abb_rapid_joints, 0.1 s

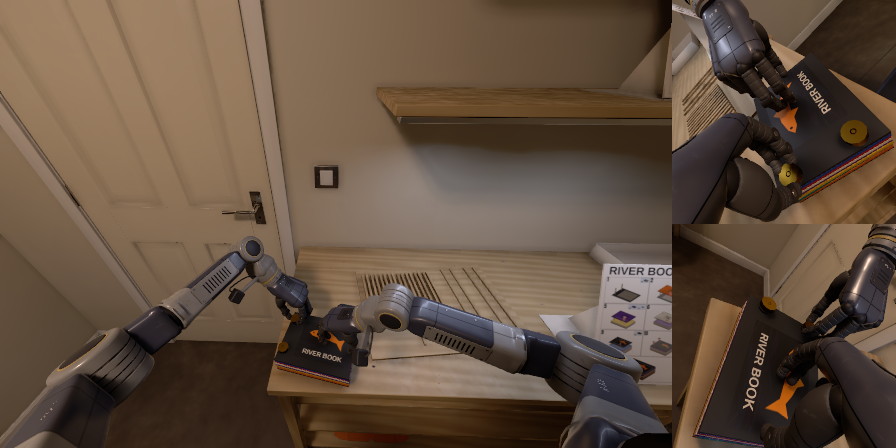R joints 47 62 -98 103 59 -52 2, 442 -50 66, 0 0 -100, 55 83 0, 51, tips 15 14 124, 24 80 125, 6 80 125, -10 40 66, -22 39 59. L joints 20 65 -72 52 97 -83 -84, 531 63 67, 0 0 -100, 34 94 0, 15, tips 16 -32 124, 25 -63 125, 5 -61 124, -10 -43 56, -22 -42 51. Torso joints 606. Base. Camera 120 -9 665, 82 -9 -57, -11 -99 0
T_ROB_R: MoveAbsJ [47.1,61.8,-98.1,103.2,59.1,-52.1,2.3], vmax, fine, tool0;
T_ROB_R: g_MoveTo 51.2;
T_ROB_R: Set_thumb [15.2,13.9,124.3];
T_ROB_R: Set_index [23.9,80.0,125.2];
T_ROB_R: Set_middle [6.3,80.2,125.2];
T_ROB_R: Set_ring [-9.9,40.0,66.0];
T_ROB_R: Set_little [-21.5,38.9,59.4];
T_ROB_L: MoveAbsJ [20.3,65.3,-72.0,52.1,96.7,-83.3,-84.3], vmax, fine, tool0;
T_ROB_L: g_MoveTo 15.0;
T_ROB_L: Set_thumb [16.1,-31.6,124.2];
T_ROB_L: Set_index [25.0,-62.7,125.2];
T_ROB_L: Set_middle [5.2,-60.5,124.4];
T_ROB_L: Set_ring [-10.1,-42.8,56.0];
T_ROB_L: Set_little [-22.0,-41.7,51.0];
Set_torso [606.1];
Set_base [0.0,0.0,0.0];

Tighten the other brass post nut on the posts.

T_ROB_R: MoveAbsJ [47.5,61.0,-99.0,102.6,58.7,-51.3,1.7], vmax, fine, tool0;
T_ROB_R: g_MoveTo 55.7;
T_ROB_R: Set_thumb [15.6,12.2,124.4];
T_ROB_R: Set_index [23.8,80.2,125.2];
T_ROB_R: Set_middle [7.1,84.8,126.5];
T_ROB_R: Set_ring [-10.1,40.1,65.5];
T_ROB_R: Set_little [-21.3,38.9,59.4];
T_ROB_L: MoveAbsJ [20.0,65.5,-72.0,51.7,96.8,-83.6,-84.6], vmax, fine, tool0;
T_ROB_L: g_MoveTo 1.5;
T_ROB_L: Set_thumb [15.1,-35.1,123.2];
T_ROB_L: Set_index [24.5,-61.2,124.7];
T_ROB_L: Set_middle [5.2,-59.5,123.9];
T_ROB_L: Set_ring [-10.4,-42.2,56.3];
T_ROB_L: Set_little [-21.3,-40.9,51.6];
Set_base [-0.1,-0.2,0.0];
